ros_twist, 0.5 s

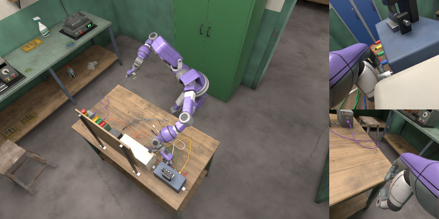R 422 -351 945, 10 22 -97, 91 -42 0, 11, tips 17 28 106, 17 65 108, 7 44 74, -10 40 66. L 496 577 852, 8 22 -97, 47 -87 -15, 0, tips 18 -35 106, 19 -55 107, 6 -45 63, -10 -43 56. Base. Camera 680 1153 2427, -21 -55 -81, -89 45 -8

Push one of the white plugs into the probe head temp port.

right_twist: {linear: {x: 0.000, y: 0.000, z: 0.000}, angular: {x: 0.00, y: 0.00, z: 0.00}}
right_gripper: {position: 0.011}
right_thumb: {thumb_x: 0.000, thumb_y: 0.000, thumb_z: 0.000}
right_index: {index_x: 0.000, index_y: 0.000, index_z: 0.000}
right_middle: {middle_x: 0.000, middle_y: 0.000, middle_z: 0.000}
right_ring: {ring_x: 0.000, ring_y: 0.000, ring_z: 0.000}
left_twist: {linear: {x: 0.018, y: 0.004, z: -0.001}, angular: {x: 0.00, y: 0.00, z: 0.00}}
left_gripper: {position: 0.000}
left_thumb: {thumb_x: 0.000, thumb_y: 0.000, thumb_z: 0.000}
left_index: {index_x: 0.000, index_y: 0.000, index_z: 0.000}
left_middle: {middle_x: 0.000, middle_y: 0.000, middle_z: 0.000}
left_ring: {ring_x: 0.000, ring_y: 0.000, ring_z: 0.000}
cmd_vel: {linear: {x: 0.000, y: -0.001}, angular: {z: 0.000}}
